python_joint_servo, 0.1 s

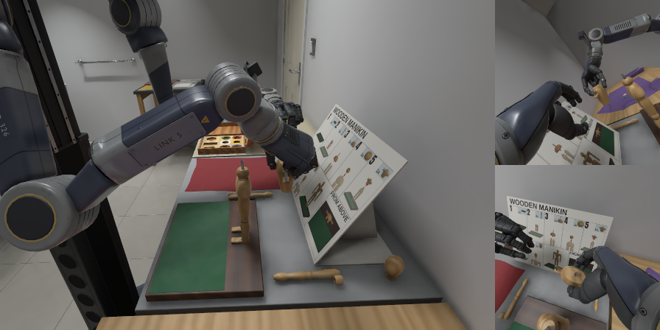R joints 26 31 -48 94 39 -74 29, 510 -20 230, -19 48 -86, 98 20 -10, 36, tips 15 22 124, 23 72 125, 7 73 125, -10 42 56, -22 41 51. L joints -12 21 47 77 72 -100 -89, 498 131 232, 32 -70 -64, -26 59 -77, 43, tips 15 -18 125, 24 -76 126, 6 -75 125, -10 -41 66, -22 -39 60. Torso joints 717. Base. Camera 541 -524 491, -20 87 -46, 98 21 -3
right.servo_j([0.453, 0.548, -0.831, 1.635, 0.685, -1.299, 0.510])
right.gripper.move(0.036)
right.move_thumb(0.015, 0.022, 0.124)
right.move_index(0.023, 0.072, 0.125)
right.move_middle(0.007, 0.073, 0.125)
right.move_ring(-0.010, 0.042, 0.056)
right.move_little(-0.022, 0.041, 0.051)
left.servo_j([-0.208, 0.361, 0.826, 1.349, 1.261, -1.741, -1.557])
left.gripper.move(0.043)
left.move_thumb(0.015, -0.018, 0.125)
left.move_index(0.024, -0.076, 0.126)
left.move_middle(0.006, -0.075, 0.125)
left.move_ring(-0.010, -0.041, 0.066)
left.move_little(-0.022, -0.039, 0.060)
torso.move(0.717)
base.move(0.000, 0.000, 0.000)

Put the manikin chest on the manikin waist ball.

right.servo_j([0.440, 0.629, -0.812, 1.718, 0.744, -1.397, 0.570])
right.gripper.move(0.021)
right.move_thumb(0.016, 0.034, 0.121)
right.move_index(0.023, 0.065, 0.124)
right.move_middle(0.007, 0.066, 0.123)
right.move_ring(-0.010, 0.044, 0.056)
right.move_little(-0.021, 0.042, 0.051)
left.servo_j([-0.208, 0.360, 0.826, 1.347, 1.261, -1.741, -1.559])
left.move_thumb(0.015, -0.018, 0.124)
left.move_middle(0.006, -0.076, 0.125)
left.move_little(-0.021, -0.039, 0.060)
